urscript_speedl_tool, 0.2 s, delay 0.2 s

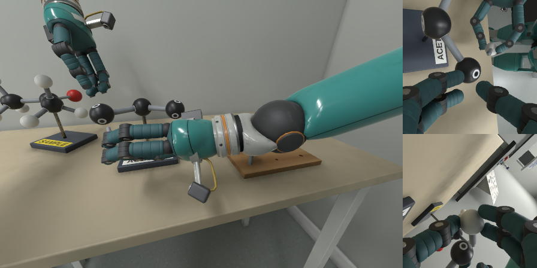R -124 121 202, -98 20 3, -16 -65 -74, 18, tips 0 -18 145, 12 17 146, -12 18 146. L -208 30 298, 37 83 -43, 7 -48 -87, 12, tips 0 15 145, 12 -14 147, -12 -14 146. Base. Head 2 24. Camera 1031, 0 40 91, 100 0 0

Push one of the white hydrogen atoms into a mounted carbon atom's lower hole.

speedl(in_tool([-0.028, 0.003, 0.025, -0.08, -0.06, 0.22]), a=5) # right
rq_move(249) # right
set_thumb([0.000, -0.038, 0.020]) # right
set_index([0.000, 0.025, 0.015]) # right
set_middle([0.000, 0.020, 0.010]) # right
speedl(in_tool([0.000, 0.000, 0.000, 0.00, 0.00, 0.00]), a=5) # left
rq_move(230) # left
set_thumb([0.000, 0.000, 0.000]) # left
set_index([0.000, 0.000, 0.000]) # left
set_middle([0.000, 0.000, 0.000]) # left
set_base([0.000, 0.000, 0.00])
set_head([0.00, 0.00])
